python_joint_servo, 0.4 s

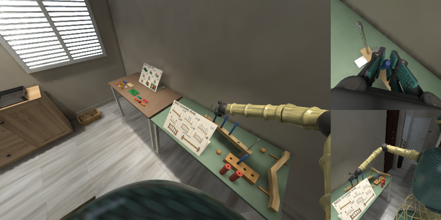R joints 96 28 51 82 -129 -38 -94, 990 -170 167, 65 -1 -76, -1 -100 0, 14. Torso joints 789. Base. Camera 129 28 883, 69 26 -68, 35 -94 0
arm.servo_j([1.683, 0.487, 0.890, 1.424, -2.259, -0.671, -1.643])
arm.gripper.move(0.014)
torso.move(0.789)
base.move(0.000, 0.000, 0.000)

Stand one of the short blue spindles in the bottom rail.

arm.servo_j([1.682, 0.488, 0.890, 1.425, -2.261, -0.670, -1.641])
arm.gripper.move(0.032)
